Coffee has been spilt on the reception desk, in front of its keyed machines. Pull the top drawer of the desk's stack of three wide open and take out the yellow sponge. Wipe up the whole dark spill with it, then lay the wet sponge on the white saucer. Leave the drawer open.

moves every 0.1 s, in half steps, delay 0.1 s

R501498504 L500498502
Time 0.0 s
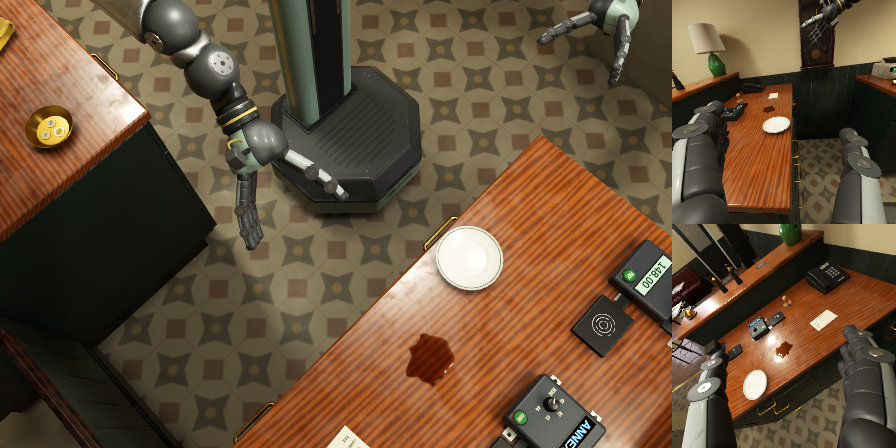C571 R478712330546550427412533467126t500425645i523574647m500574647r477574647e383666426 L608749422436508423426521564126t500576645i523426647m500426647r477426647e613741542

R505508507505504493500t500503500i500496500m500496500r500496500
R514526512514512482500t500507500i500493500m500493500r500493500
R527546519524522469500t500510500i500490500m500490500r500490500
R538566527537532457500t500511500i500490500m500490500r500490500
R545582533544538448500t500509499i500490499m500490499r500490499
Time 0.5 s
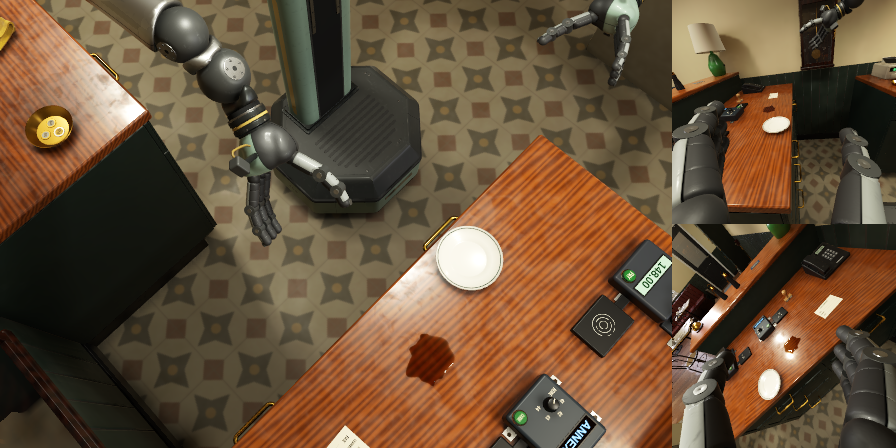C571 R482720332547552429416553484114t500433646i523565647m500565647r477565647e383667424 L608748422436508423426521564126t500576645i523426647m500426647r477426647e613740542

R547586532545540446500t500507499i500490499m500490499r500490499
R547588536547542443500t500506500i500489500m500489500r500489500
R547588536547544443500t500506500i500489500m500489500r500489500
R547586534547544445500t500507500i500489500m500489500r500489500 L499498504
R547588534548544447500t500509500i500488500m500488500r500488500
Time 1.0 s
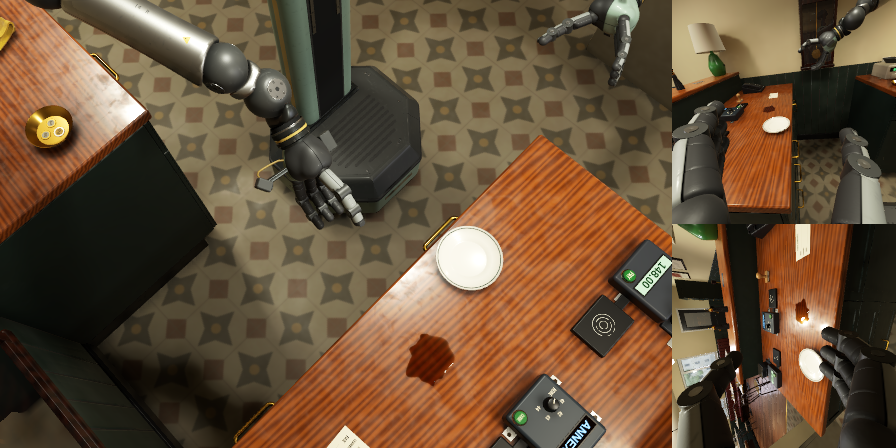C571 R497746342548558435465581546086t500443645i523547647m500547647r477547647e391676407 L608748422436508423426521564126t500576645i523426647m500426647r477426647e613741542

R549588536548546449500t500509500i500488500m500488500r500488500
R549588536550548449500t500510500i500488500m500488500r500488500
R547586534548548449500t500510500i500488500m500488500r500488500
R549590536548550449500t500510500i500489500m500489500r500489500
R547588534548550453500t500510500i500495500m500495500r500495500
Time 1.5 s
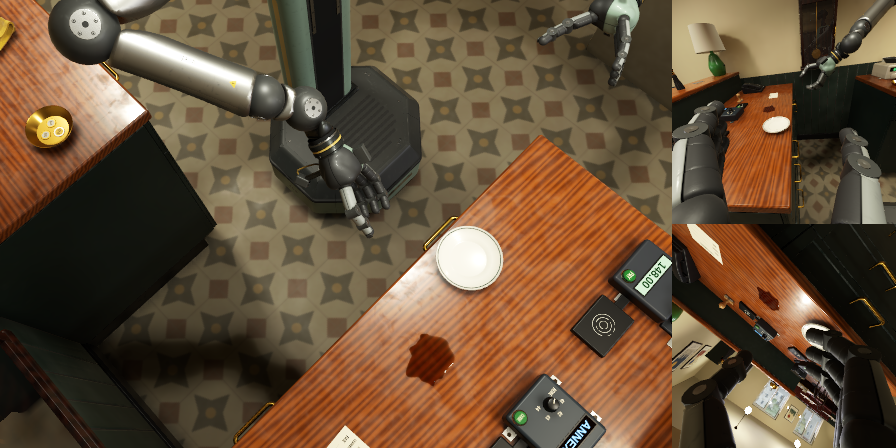C571 R509769350549563440524557579059t500455645i523531647m500531647r477531647e401685393 L608749422436508423426521564126t500576645i523426647m500426647r477426647e613741542

R547588534548550453500t500510500i500496500m500496500r500496500
R547588534548550453500t500511500
R547588534549552455500t500511499i500498500m500498500r500498500e566562467
R547586534547552458500t500508498i500494499m500494499r500494499e569562473
R549586536549554457500t500501500i500499500m500499500r500499500e570566481
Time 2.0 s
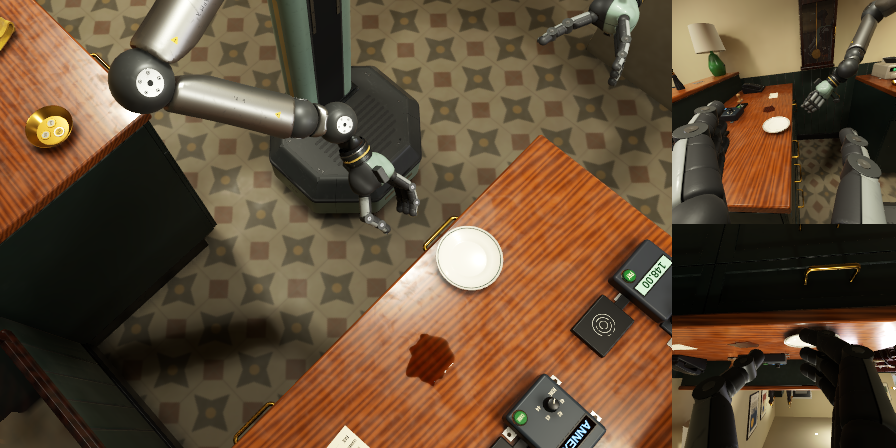C571 R522794359550568446575498566039t500469645i523526647m500526647r477526647e417702382 L608748422436508423426521564126t500576645i523426647m500426647r477426647e613741543

R547588534549556457500t500502500e565570491
R549588534549556459500t500508499i500498500m500498500r500498500e563572500
R547586532549556459500t500517495i500493498m500493498r500493498e556574509
R542578527547554458500t500500501i500501500m500501500r500501500e544568516
R537574521548552451500t500496502e533564524
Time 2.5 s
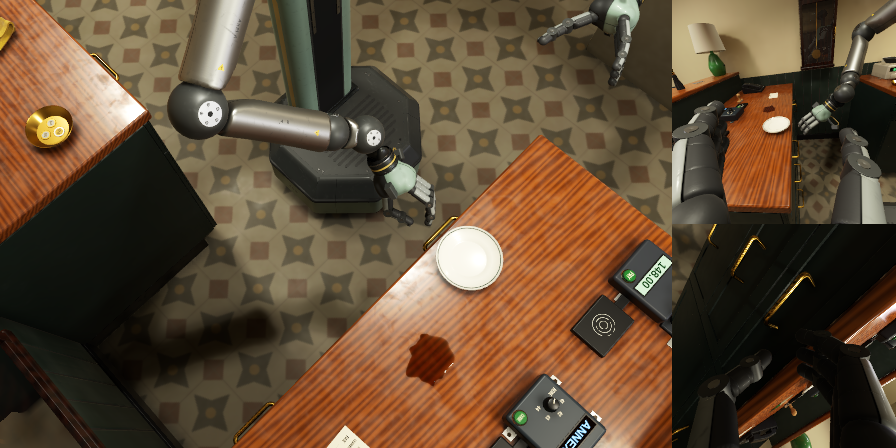C571 R536819367550572452584447508023t500479643i523521646m500521646r477521646e435721380 L608749422436508423426521564126t500576645i523426647m500426647r477426647e613741543

R530562512546548448500t500493502i500505501m500505501r500505501e522558527
R525554503538540453500
R524546495529530462500
R527538488519520473500
R526534486508510487500
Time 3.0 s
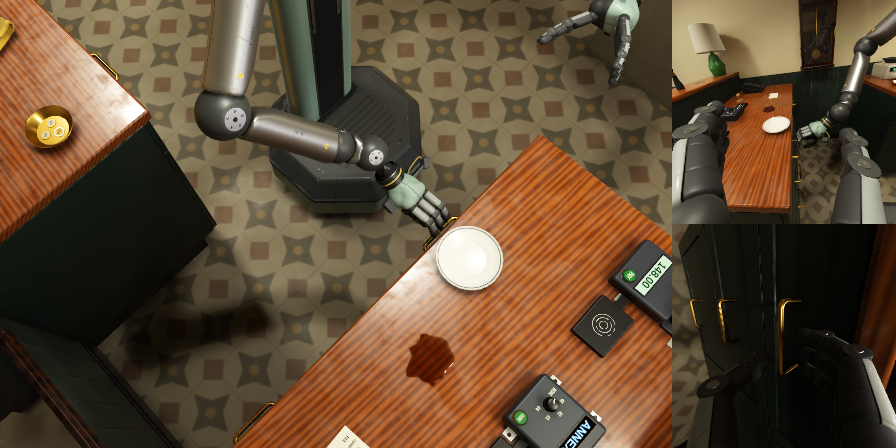C571 R544835369561566456550425457034t500473645i523525646m500525646r477525646e441737388 L608748422436508423426521564126t500576645i523426647m500426647r477426647e613741543

R526526484
R522522485500500500500
R515514490
hold
R502498498r500503501
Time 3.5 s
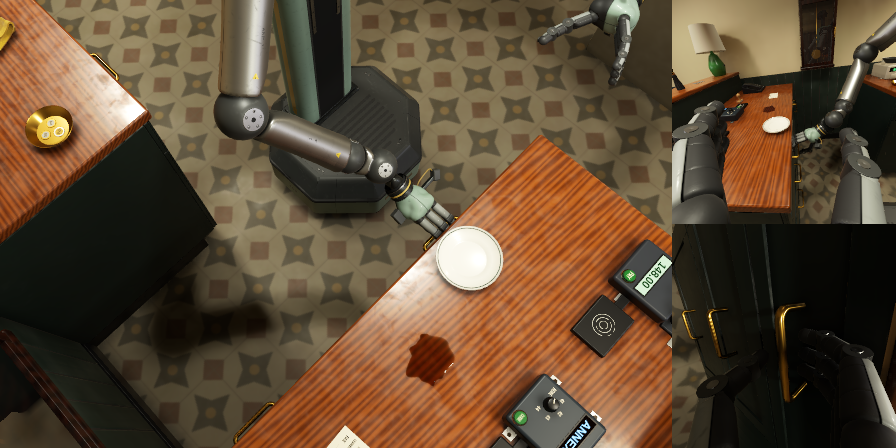C571 R550842365562564455546424454034t500473645i523525646m500525646r477523645e448743391 L608748422436508423426521564126t500576645i523426647m500426647r477426647e613741543

R502498498r500504501
hold
Rt500503500i500497500m500497500r500499501
Rt500505500i500496500m500496500r500498501
Ri500496500r500498501
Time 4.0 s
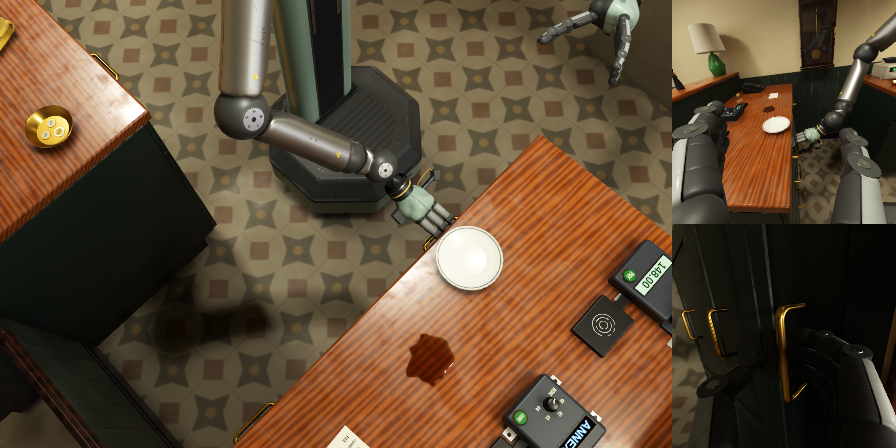C571 R550842365562564455546424454032t500474645i523524646m500523646r477521646e448743391 L608749422436508423426521564126t500576645i523426647m500426647r477426647e613741543

Rt500505500i500496500m500496500r500497501
Rt500505500i500496500m500496500r500497501
Ri500496500m500496500r500497500
Rt500504500i500496500m500496500r500496500
Rt500504500i500496500m500496500r500496500
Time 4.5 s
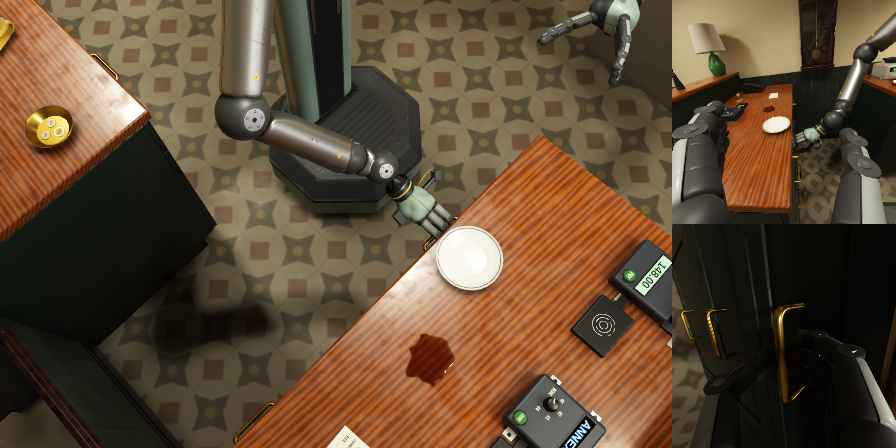C571 R550842365562564455546424455019t500481645i523518646m500518646r477516646e449743391 L608749422436508423426521564126t500576645i523426647m500426647r477426647e613741543

Rt500504500i500496500m500496500r500496500
Rt500504500i500496500m500496500r500496500
Rt500504500i500496500m500496500r500496500
Rt500504500i500496500m500496500r500496500
Rt500504500i500496500m500496500r500496500
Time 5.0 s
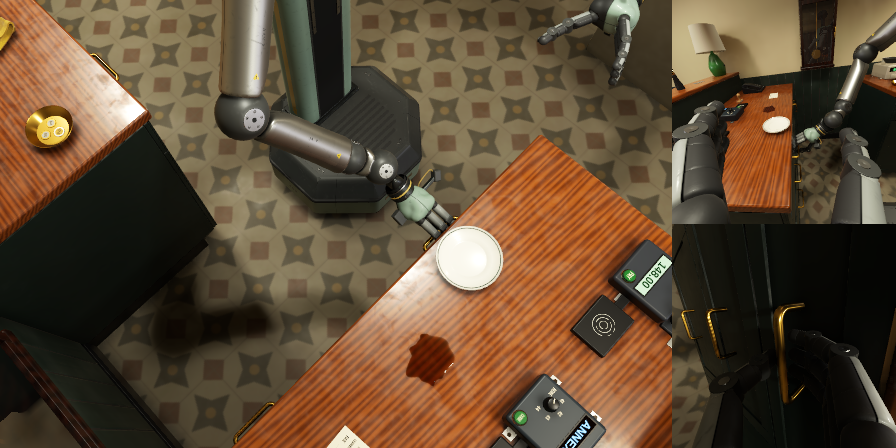C571 R550842365562564455546424455007t500486645i523512646m500512646r477510646e449743391 L608749422436508423426521564126t500576645i523426647m500426647r477426647e613741543

Rt500504500i500495500m500496500r500496500
Rt500504500i500495500m500496500r500496500
Rt500504500i500495500m500496500r500496500
R493498507t500504500i500496500m500496500
R482500516t500503498i500499499m500499499r500499499
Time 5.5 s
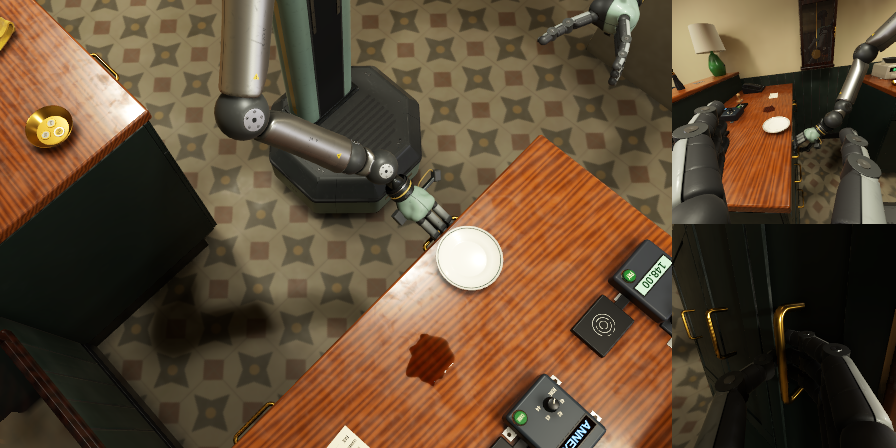C571 R550842365562564455546424455000t500491645i523506647m500507646r477505646e449743391 L608749422436508423426521564126t500576645i523426647m500426647r477426647e613741543

R470500530502498498500t500513493i500494497m500494497r500494497
R457502544502496498500t500523486i500486492m500488493r500488493e474494501 L496498502
R438500563502494498500t500526483i500478489m500480490r500481490e464490503
R423500577502494498500t500523484i500478488e453492508
R416498584502494498500t500524484i500480490m500482492r500484493e449494513
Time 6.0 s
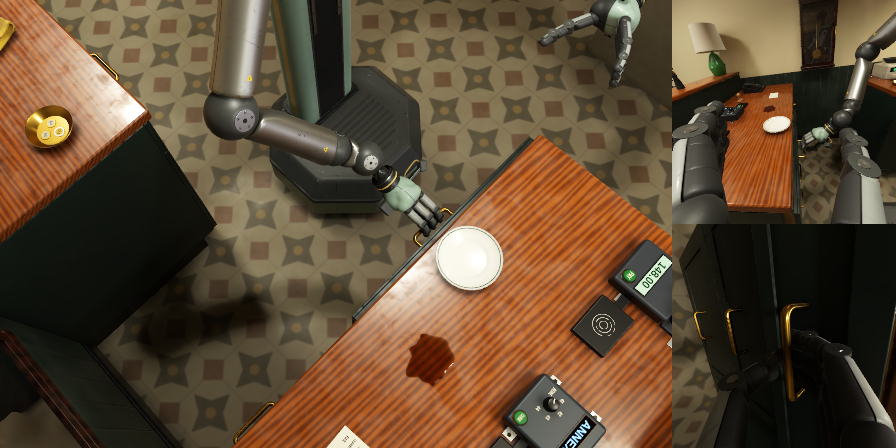C571 R542842373564564457546423455000t500496642i523509647m500507646r477504645e443742391 L608749422436508423426520564126t500576645i523426647m500426647r477426647e613741543

R414494586501494496500e449494515
R416494586501494496500r500488494e452494516
R414496586501494496500i500481491e454496518
R415494588501494496500
R413494588501494496500
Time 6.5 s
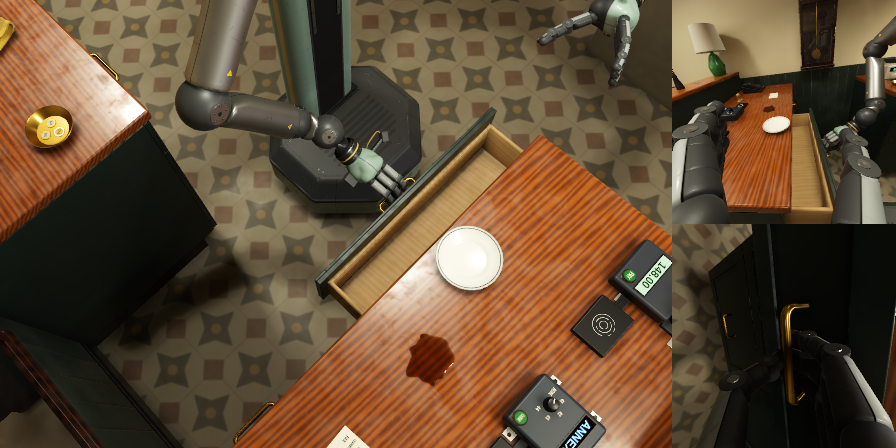C571 R522842393568562461545423455000t500497642i523509647m500508647r477501644e431741395 L608749422436508423426521564126t500576645i523426647m500426647r477426647e613741543

R413494588501494496500
R413496590501494496500
R413494588501494496500e469500524
R413494588503492496500
R416494586
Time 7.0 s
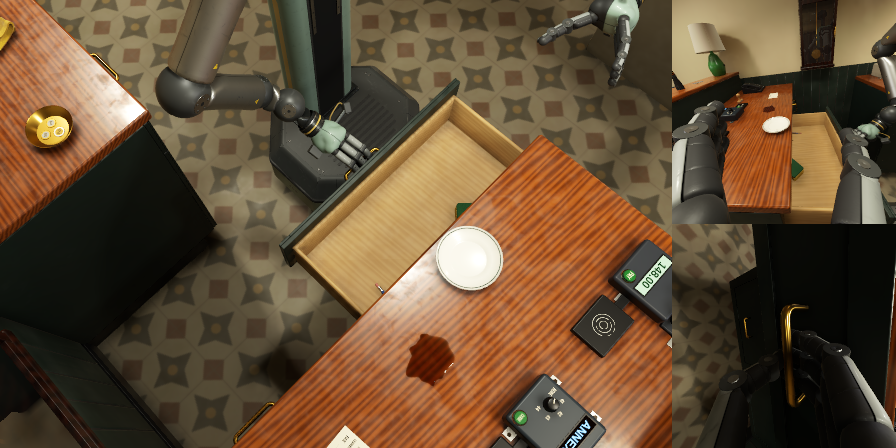C571 R502842413571561465544422456000t500498642i523509648m500508647r477499644e421741402 L608749422436508423426521564126t500576645i523426647m500426647r477426647e613741543

R418494583502494498500
R427494576501494496500
R438494565501494496500
R448494553e488502516
R461494543502496498500
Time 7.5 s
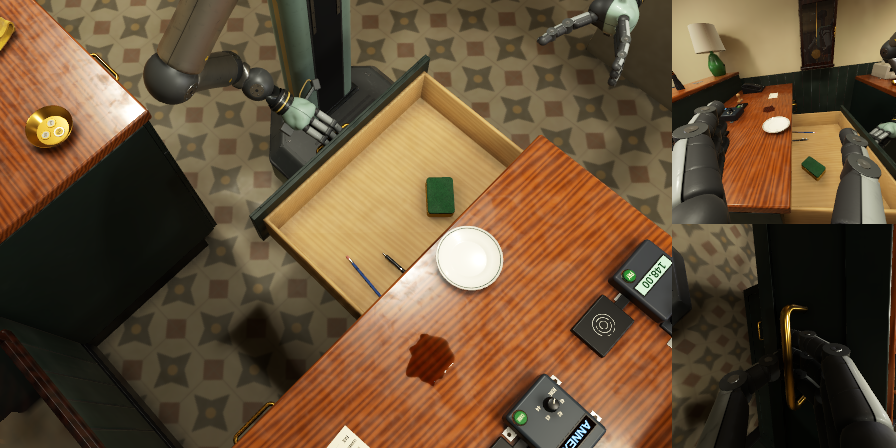C571 R485842430574559468544422456000t500498642i523509648m500508647r477497642e414743411 L608749422436508423426521564126t500576645i523426647m500426647r477426647e613741543

R474494532
R483494522
hold
hold
R486494518t500516490i500486493m500486494r500495498
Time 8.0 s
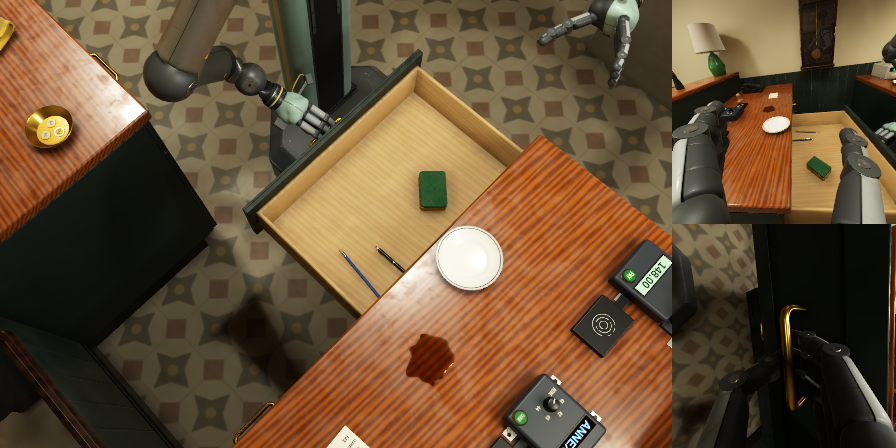C571 R482842432575559469543421456000t500498642i523508648m500509647r477496642e414743412 L608749422436508423426521564126t500576645i523426647m500426647r477426647e613741543

R484494518t500505497i500496498m500496498r500499499
R484494520t500499500i500501500m500501500r500501500
R482492520
R473482524t500499500i500499499r500499499
R463468525502498502500m500500499r500497497
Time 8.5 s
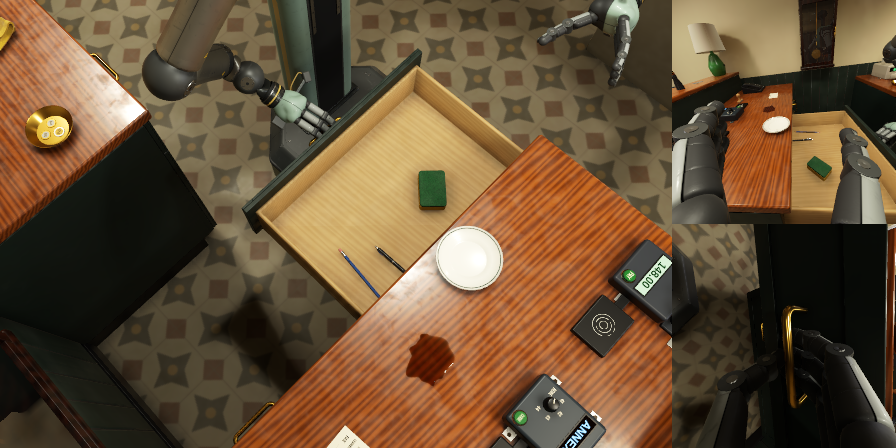C571 R481842433575558469543421456000t500495643i523515650m500511648r477503645e413743412 L608749422436508423426521564126t500576645i523426647m500426647r477426647e613741543

R467442526506500503500t500500498i500498498m500502499r500496496
R483418522510502503500t500498498i500503498m500504498r500500496
R505406509515506504500t500490500i500508499m500508499r500509499
R528400500521506505500t500485502i500510499m500509500r500517503e485428449
R549404490525508503500t500484502i500511500m500510500r500518503
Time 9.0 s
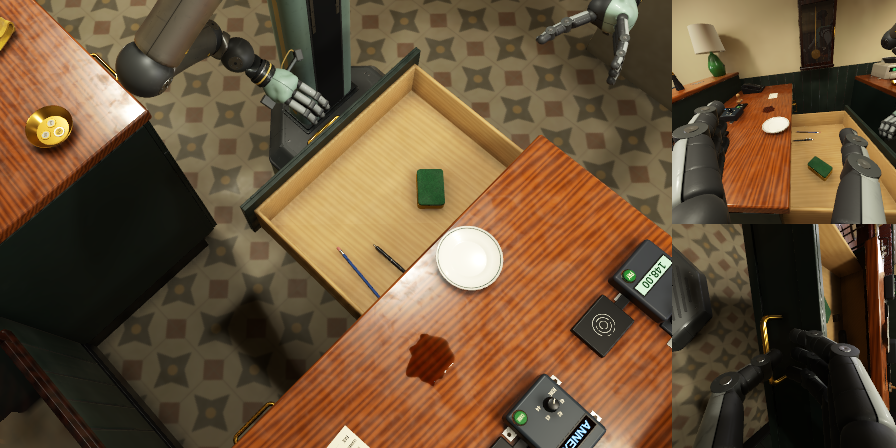C571 R478823438572564474545428447012t500487643i523517647m500517647r477510644e407732407 L607748423436508423426521564126t500576645i523426647m500426647r477426647e613741542

R562418482527510503500t500484501i500511500m500511500r500516502
R575436472530512500500t500485501i500511500m500511500r500514501
R584456463532512498500t500486501i500511500m500512500r500513501
R587474456530514496500t500486500i500512499m500512499r500513500
R589484452530514496500t500487500i500512500m500512500r500513500
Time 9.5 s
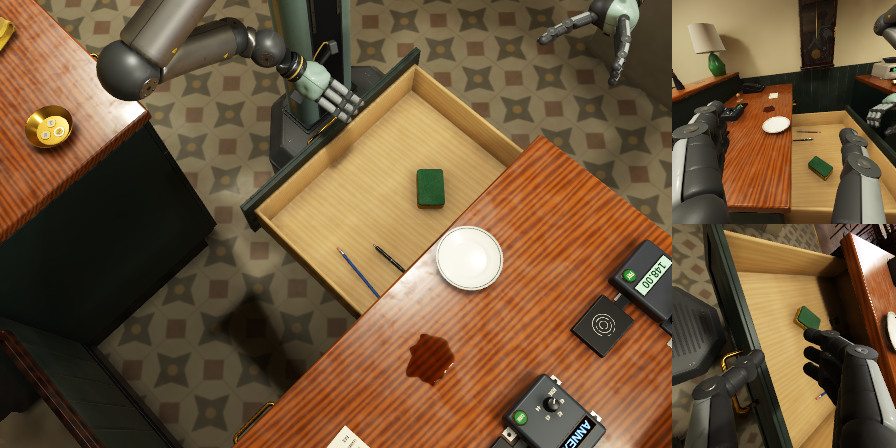C571 R498806430569571485539446425049t500466645i523532647m500533647r477532647e406714395 L608749422436508423426521564126t500576645i523426647m500426647r477426647e613741542

R590496450530514498500t500487500i500512500m500512500r500513500
R582510449528516500500t500487500i500512500m500512500r500512500
R578524448528518500500t500487500i500512500m500512500r500512500
R568538451526518501500t500487500i500512500m500512500r500512500e549524475
R563548454524518501500t500487500i500512500m500512500r500512500
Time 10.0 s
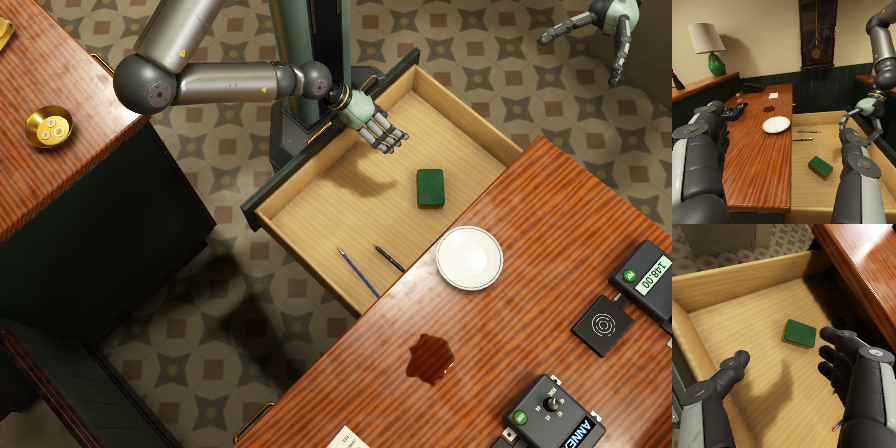C571 R521809415568573493525468409084t500448645i523550647m500550647r477550647e414714388 L608749422436508423426521564126t500576645i523426647m500426647r477426647e613741542

R557556454523518503500t500486500i500512500m500512500r500512500
R552560453523518503500t500489499i500510499m500510499r500510499
R551560455523518503500
R551560457521518503500m500503500r500503500
R547552460519516504500
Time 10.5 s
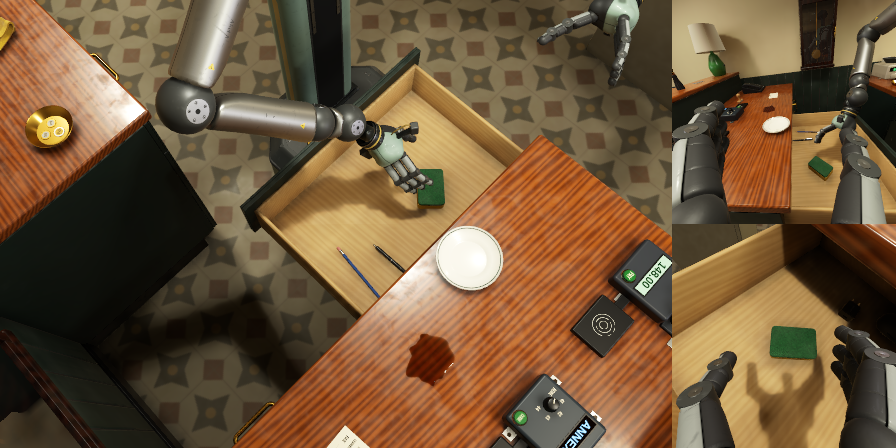C571 R537825402566575498509489401113t500434645i523565647m500565646r477565646e428724384 L608749422436508423426521564126t500576645i523426647m500426647r477426647e613741543

R536542467515512504500t500499500i500501500
R523530479510508503500
R511514491
R502502498502502500500
R498498502500502500500
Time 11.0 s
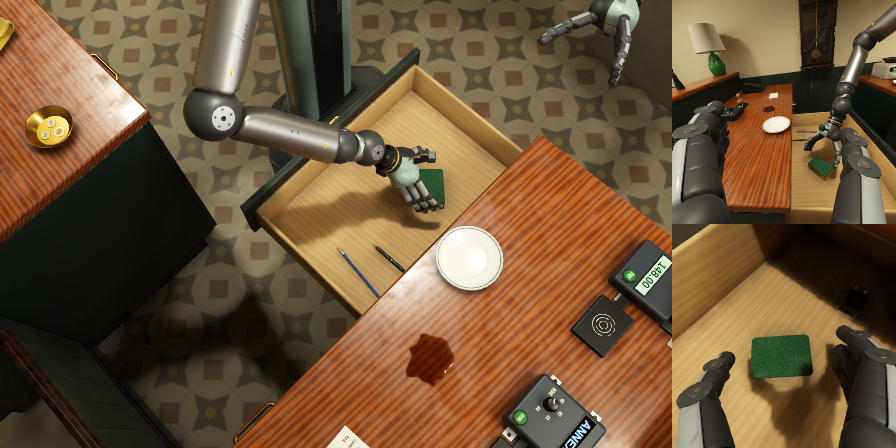C571 R544834396564576501501500400116t500432645i523566646m500566647r477566647e438731385 L608749422436508423426521564126t500576645i523426647m500426647r477426647e613741543

hold
hold
hold
hold
hold
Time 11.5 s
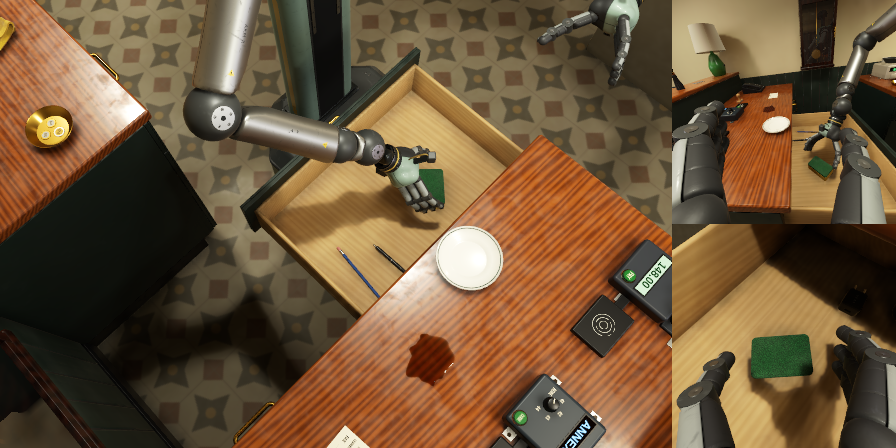C571 R544834396564577500500500400116t500432645i523566646m500566647r477566647e438731385 L608749422436508423426521564126t500576645i523426647m500426647r477426647e613741543

R498496502
hold
R498498502
hold
hold
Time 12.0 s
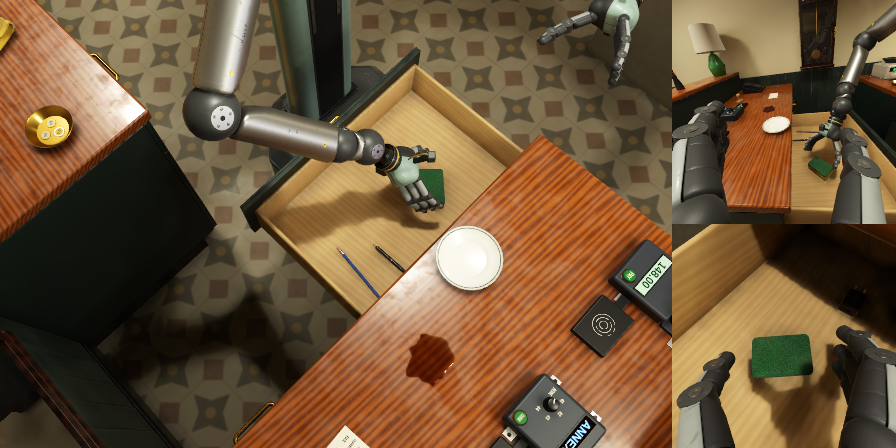C571 R544834396564577500500500400116t500432645i523566646m500566647r477566647e438731385 L608749422436508423426521564126t500576645i523426647m500426647r477426647e613741543

R502514504e514506500
R505530505e523516503
R507538505
R507542505
R507538505
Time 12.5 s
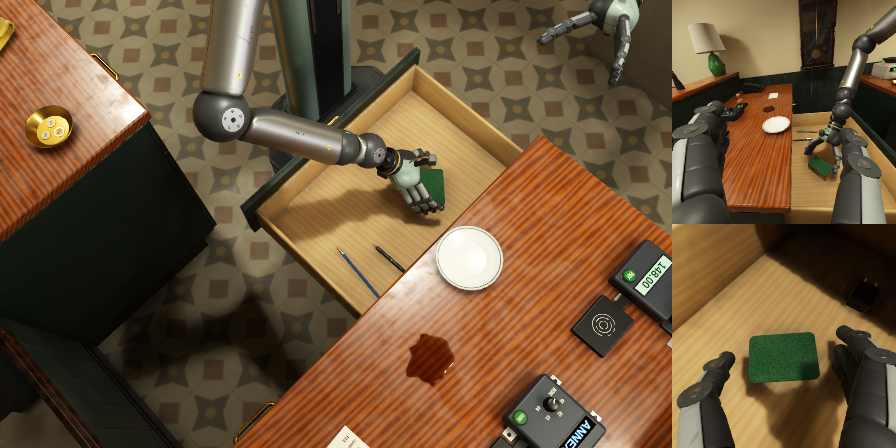C571 R545841397564577500500500400116t500432645i523566646m500566647r477566647e441734385 L608749422436508423426521564126t500576645i523426647m500426647r477426647e613741543

R505530505
R502516502
hold
R498500502
hold
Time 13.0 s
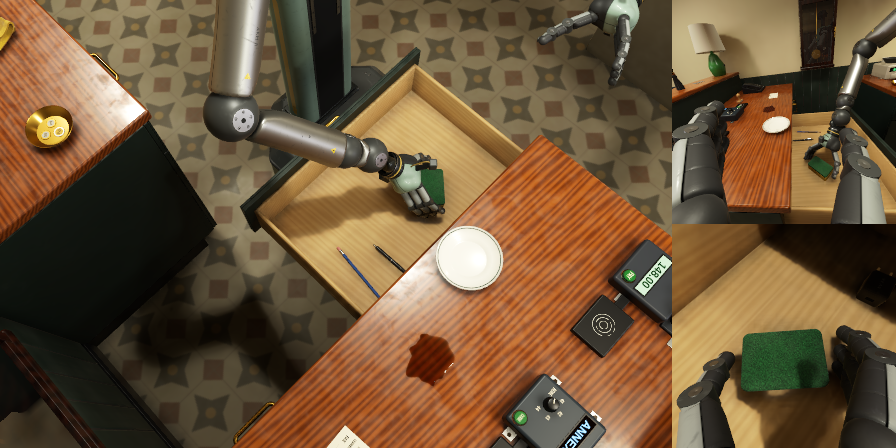C571 R546846397564577500500500400116t500432645i523566646m500566647r477566647e445738388 L608749422436508423426521564126t500576645i523426647m500426647r477426647e613741543

Rt500503500i500498500m500499500r500499500
Rt500506500i500494500m500496500r500495500
Rt500509500i500491500m500492500r500492500
Rt500510500i500489500m500490500r500490500
Rt500508500i500489500m500489500r500489500
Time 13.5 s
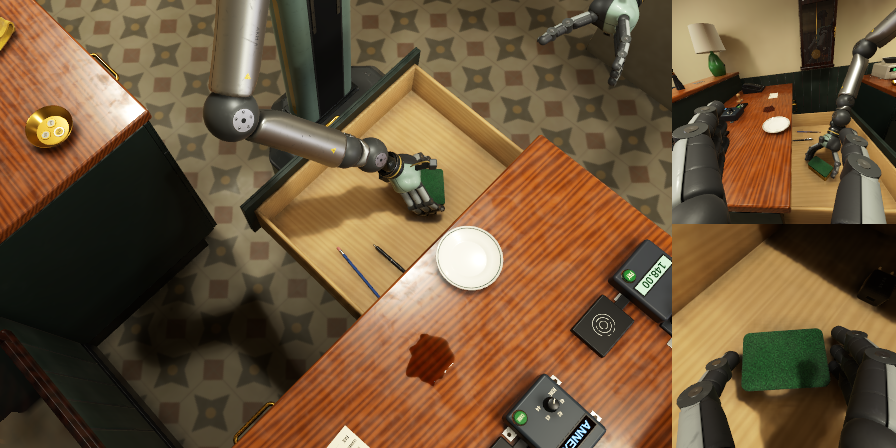C571 R546847397564577500500500400101t500440645i523558646m500559647r477558647e445739388 L608749422436508423426521564126t500576645i523426647m500426647r477426647e613741543

Rt500506500i500489500m500489500r500489500
Rt500506500i500494500m500490500r500490500
Rt500507500i500494500m500496500r500496500
Rt500508500m500496500r500495500
Rt500499500i500498500m500499500r500498500
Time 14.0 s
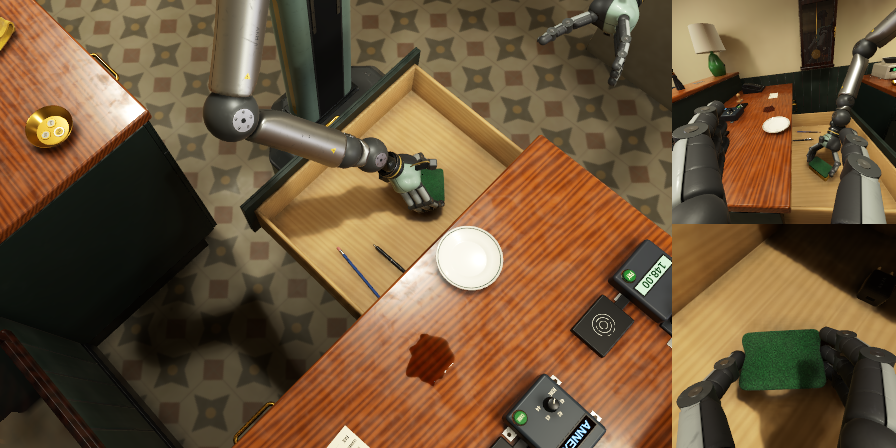C571 R546847397564577500500500400085t500446645i523547646m500549647r477549647e445739388 L608749422436508423426521564126t500576645i523426647m500426647r477426647e613741543

Rt500504500i500496500m500495500r500495500
Rt500509500i500493500m500492500r500492500
R498496502t500511500i500493500m500491500r500492500
R500482512499502496500t500511500i500494500m500492500r500492500
R499462522501504492500t500510500i500495500m500492500r500492500
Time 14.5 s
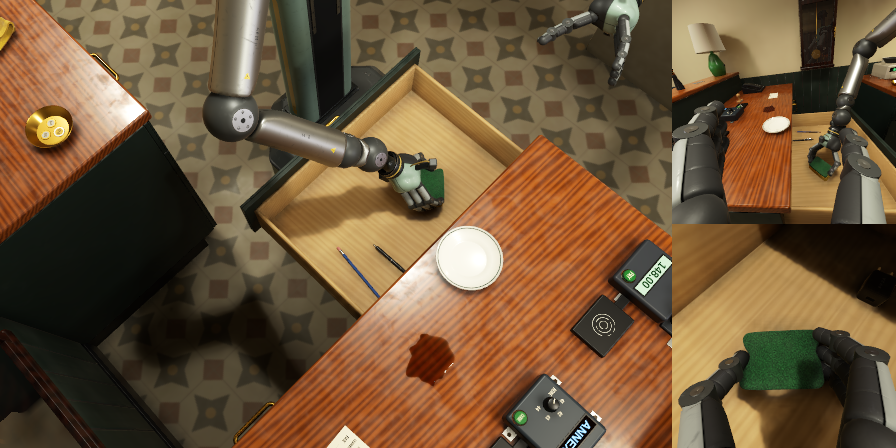C571 R546845398565576500500500400074t500451645i523539646m500544647r477544647e444738388 L608749422436508423426521564126t500576645i523426647m500426647r477426647e613741543

R497438521498510488500t500508500
R497418510498518484500t500505500e461474495
R494408489494524483500i500498500r500494500e461470495
R496408466492528485500t500503500i500499500
R496410454490532485500t500502500
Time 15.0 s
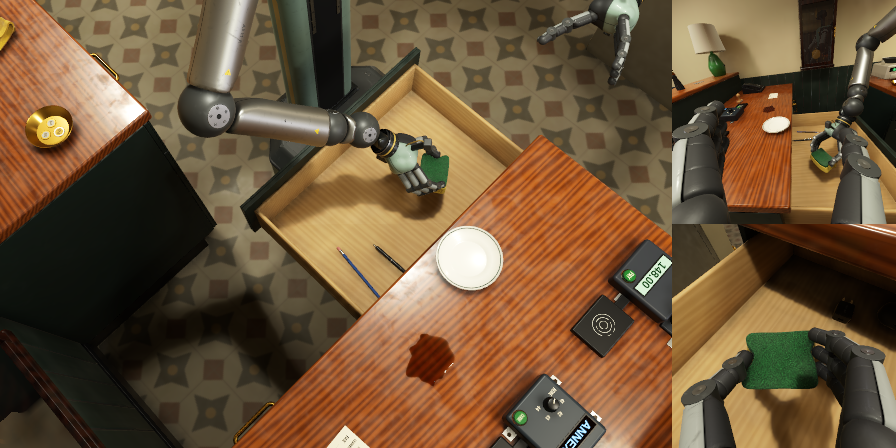C571 R546826398573568487485498401069t500454645i523536646m500540647r477541647e435733387 L608749422436508423426521564126t500576645i523426647m500426647r477426647e613740543

R495412448490534485500r500496500
R492416441490534485500t500501500i500501500m500498500
R489420433492532487500
R484432421495532491500e487474490
R481446416497530494500t500502500r500497499e492470485
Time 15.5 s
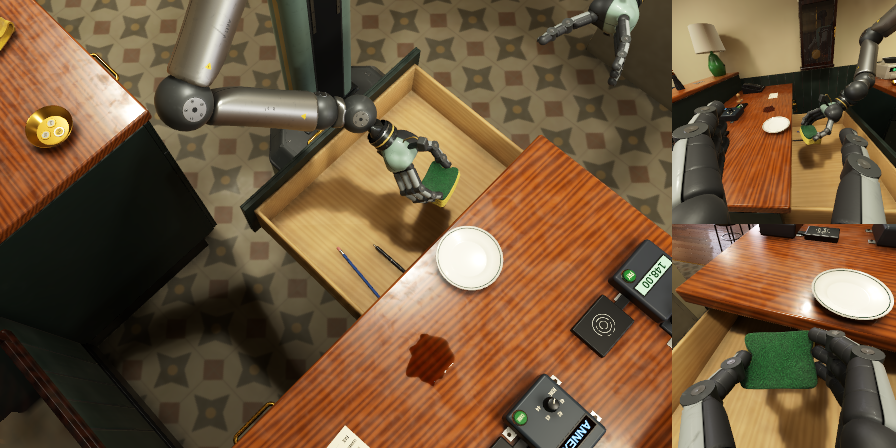C571 R544803381572557460455494411071t500452645i523536646m500540647r477541647e427727387 L608749422436507423426521564126t500576645i523426647m500426647r477426647e613740543

R478460408502526498500
R475474402504524499500
R471488401506522503500r500497500
R469494401509518505500
R473498415509514505500
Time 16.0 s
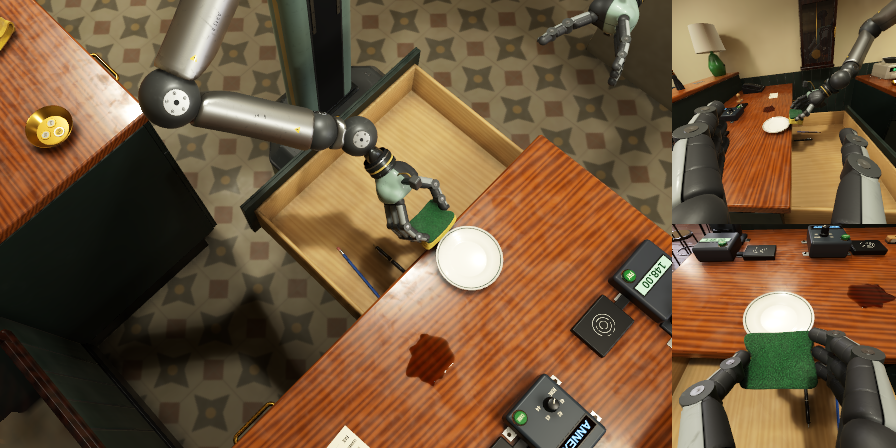C571 R536796354560558446435497424072t500451645i523536646m500540647r477541647e423718384 L608749422436508423426521564126t500576645i523426647m500426647r477426647e613741543

R479500434506512503500
R482500440504512503500e502504502
R482500438505510505500e496526515
R479500430507510505500e495542523
R474500423509514505500e503546520
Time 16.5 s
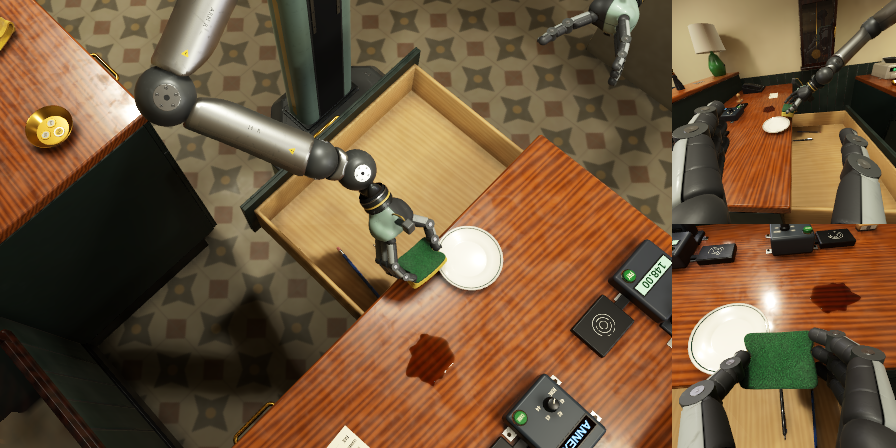C571 R530796332551565443426499432072t500451645i523536646m500540647r477542647e422719386 L608749422436508423426521564126t500576645i523426647m500426647r477426647e613741543

R473498413509516505500e516544514
R469498401509516505500e529538504
R468498397509518507500e542536499
R470498397509518507500e554544499
R471498403509516505500e566546499
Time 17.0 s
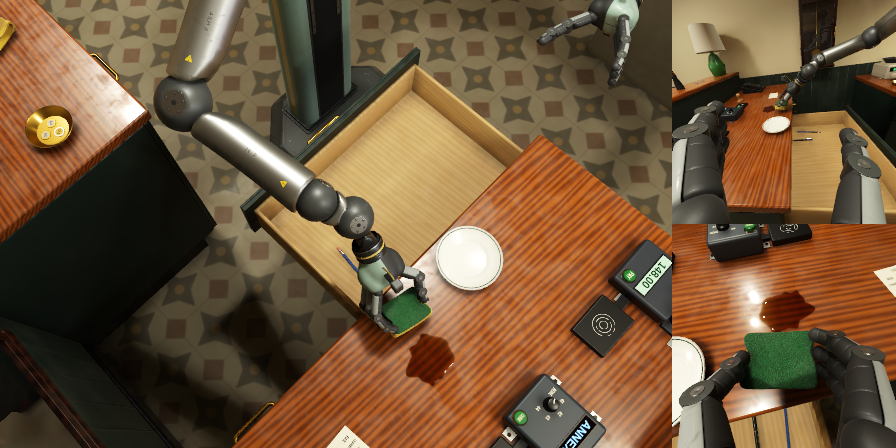C571 R522797308540571442418500443072t500451645i523536646m500540647r477542647e426727387 L608749422436508423426521564126t500576645i523426647m500426647r477426647e613741543

R472500411509516505500e572540499
R479498432507514505500e568528495
R486500455504508503500e552518495
R493498479500504502500
R498496496
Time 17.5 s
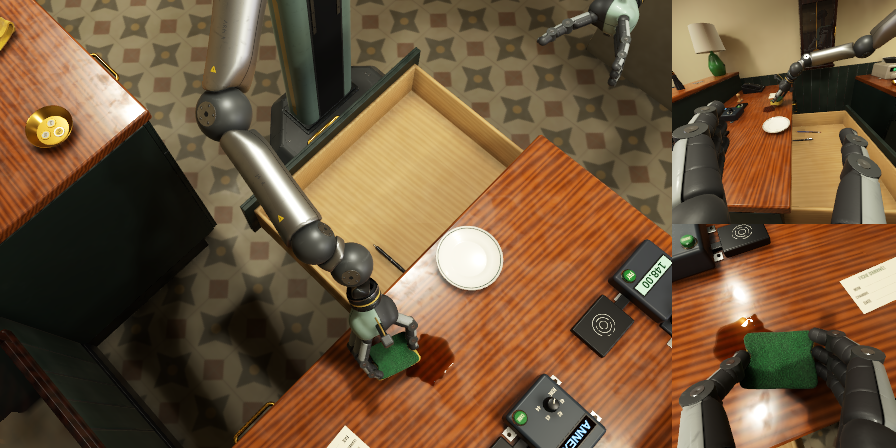C571 R517798288531577444412501452072t500451645i523536646m500540647r477542647e442736387 L608749422436508423426521564126t500576645i523426647m500426647r477426647e613741543

hold
hold
hold
hold
hold
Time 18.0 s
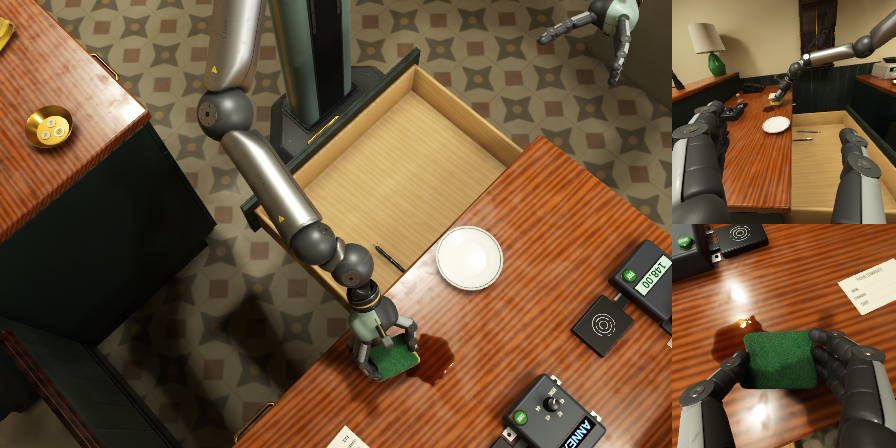C571 R516798288531576443412500453072t500451645i523536646m500540647r477542647e443736387 L608749422436508423426521564126t500576645i523426647m500426647r477426647e613741543

hold
R498494502
hold
hold
R500498502
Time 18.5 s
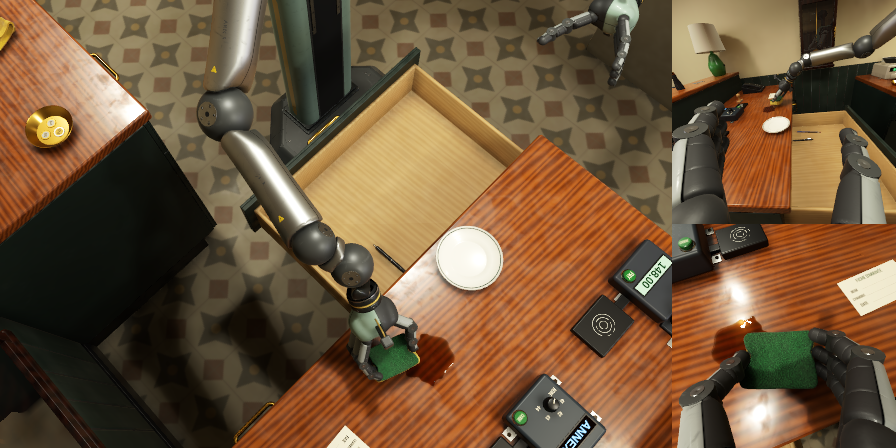C571 R516798288531576443412500453072t500451645i523536646m500540647r477542647e442736387 L608749422436508423426521564126t500576645i523426647m500426647r477426647e613741543

R502506504
R507516507e519520510
R516524512e528526513
R524528517
R533522520
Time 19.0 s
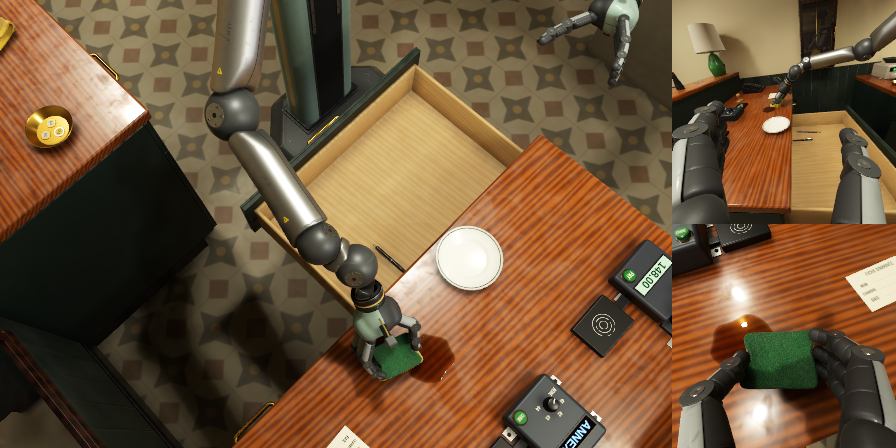C571 R519802289531576443412500453072t500451645i523536646m500540647r477542647e445739388 L608749422436508423426521564126t500576645i523426647m500426647r477426647e613741543

R542510527
R549502532
R553502531
R554502531e538520511
R554502527e542520513
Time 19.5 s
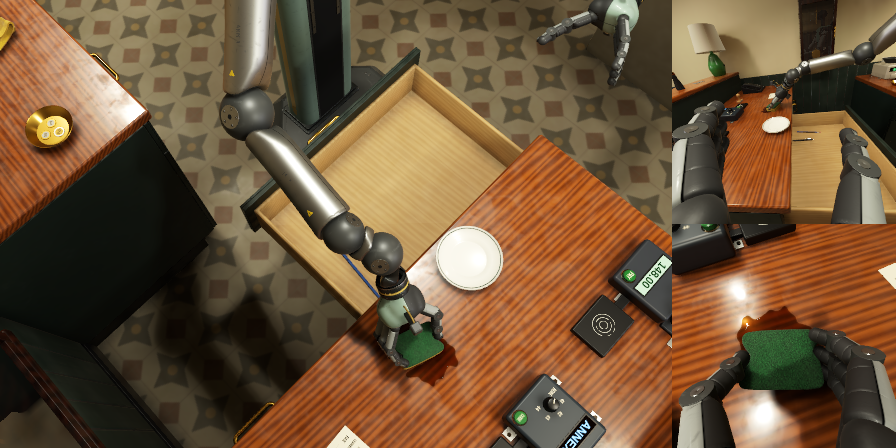C571 R531804296530576443412500453073t500451645i523536646m500542647r477543647e451743390 L608749422436508423426521564126t500576645i523426647m500426647r477426647e613741543

R550502512
R542502484
R520502465
R493502459
R467502462
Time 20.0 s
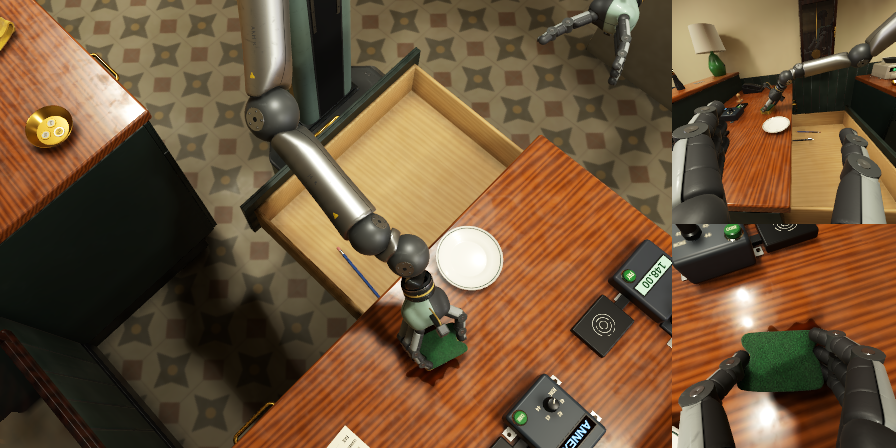C571 R541804293530576443412500453074t500450645i523536646m500542647r477542646e462744390 L608749423436508423426521564126t500576645i523426647m500426647r477426647e613740543

R449502466
R444502469
R447502469
R465502460
R494504454
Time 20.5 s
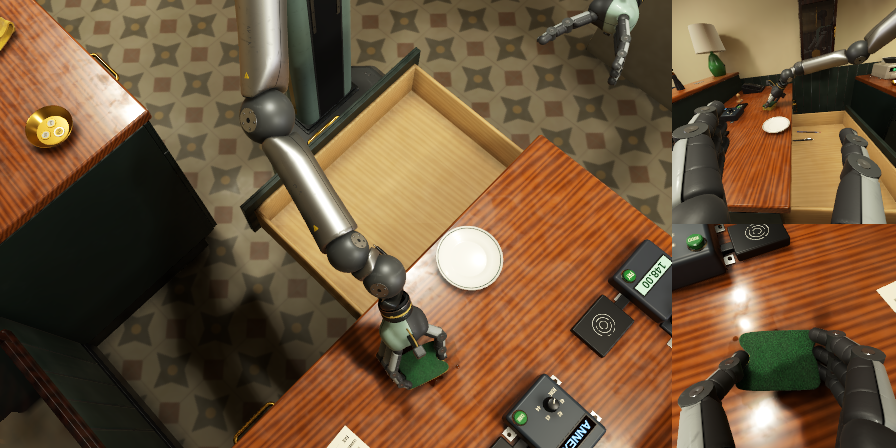C571 R529804282531576443412500453074t500449645i523536646m500541647r477540646e462739386 L608748423436508423426521564126t500576645i523426647m500426647r477426647e613741543

R522502467
R541502491
R550502512
R550502526
R553502533e525504505
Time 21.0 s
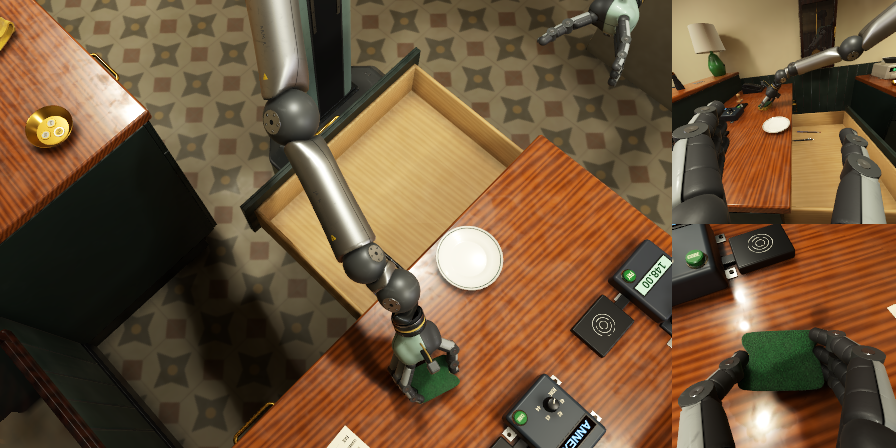C571 R538804279530576443412500453074t500450645i523537646m500542647r477543647e472735384 L608749422436508423426521564126t500576645i523426647m500426647r477426647e613741543

R553502533 L498498502
R548498542
R536490562500498498500
R519480580500494498500
R504470596498492498500
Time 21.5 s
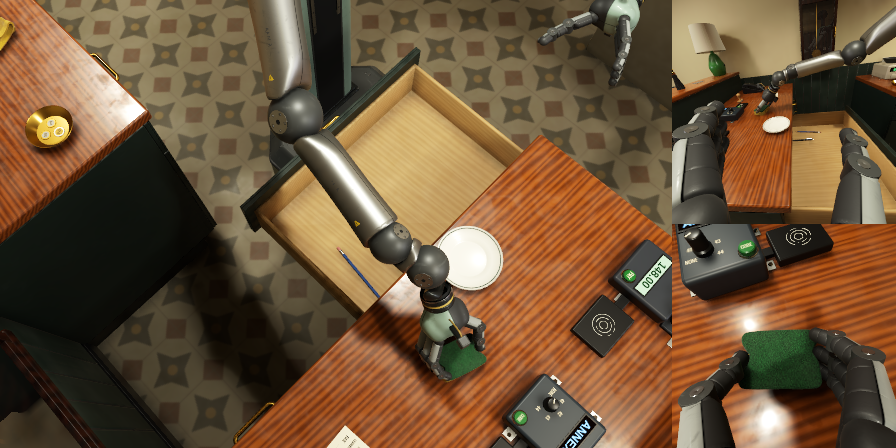C571 R550803291531576443412500452074t500450645i523537646m500542647r477542647e473740387 L608749422436508423426521564126t500576645i523426647m500426647r477426647e613741543

R495464603498492498500e433536531
R493466604498492498500e444536537
R497468599500492498500e460540546
R497470597500492498500e468538547
R497470585498494498500e478534547
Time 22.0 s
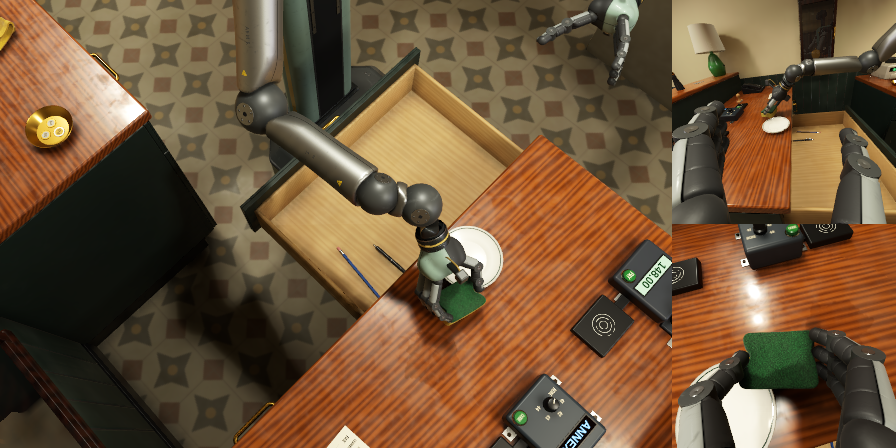C571 R550794318536575444416500445073t500450645i523537646m500541647r477542647e456751398 L608749422436508423426521564126t500576645i523426647m500426647r477426647e613741543

R496478563498496500500e491526539
R497486539e497514523
R498494516500498500500
hold
hold
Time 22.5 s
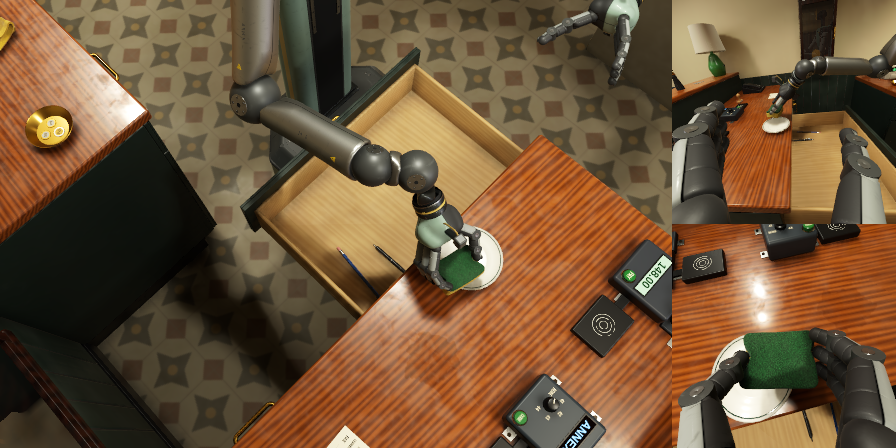C571 R549790330538574445418500443073t500450645i523537646m500541647r477542647e452757407 L608749422436507423426521564126t500576645i523426647m500426647r477426647e613741543

hold
R512496515502496500500
R524498531502490502500
R531508540502488504500
R534520542504488501500
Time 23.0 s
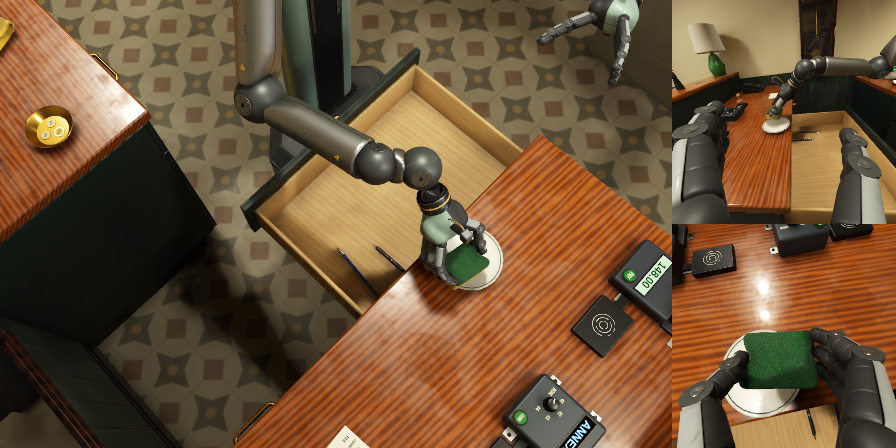C571 R553791334540575448421500439073t500450645i523537646m500541647r477542647e454758408 L608749422436508423426521564126t500576645i523426647m500426647r477426647e613741543

R524530533502492502500e508500499
R515534520500496502500e499498494
R506532511500498500500e498498496
R503528508e500500498
R501516506e502498498
